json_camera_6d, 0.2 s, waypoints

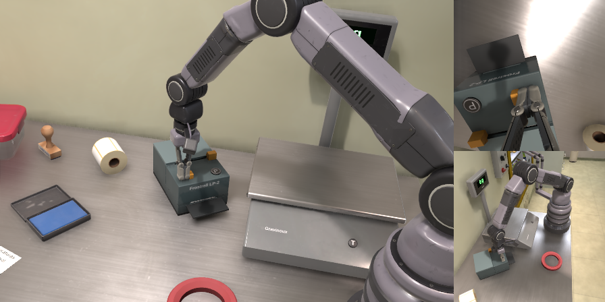R -92 44 1039, -8 83 55, -90 17 -40, 0. Camera 1614, 8 -83 -55
{"arm": {"position": [-0.092, 0.044, 1.039], "rotation": [0.429, 0.525, -0.735, -0.900, 0.174, -0.400], "gripper": 0.000}}

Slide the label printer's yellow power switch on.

{"arm": {"position": [-0.085, 0.025, 1.032], "rotation": [0.441, 0.518, -0.733, -0.894, 0.180, -0.411], "gripper": 0.000}}
